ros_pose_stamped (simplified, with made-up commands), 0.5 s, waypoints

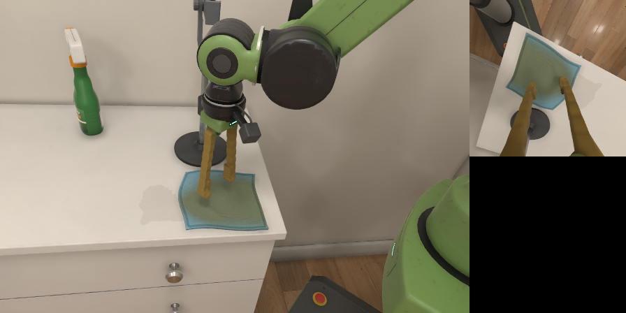R 486 225 54, -1 -1 -100, 12 99 -1, 49. Camera 221 599 491, 41 -66 -63, -80 -60 10
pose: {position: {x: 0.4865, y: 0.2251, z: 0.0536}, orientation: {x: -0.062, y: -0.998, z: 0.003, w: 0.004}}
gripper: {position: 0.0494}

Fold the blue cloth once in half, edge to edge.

pose: {position: {x: 0.5268, y: 0.2634, z: 0.0317}, orientation: {x: -0.408, y: -0.913, z: 0.001, w: 0.003}}
gripper: {position: 0.0304}
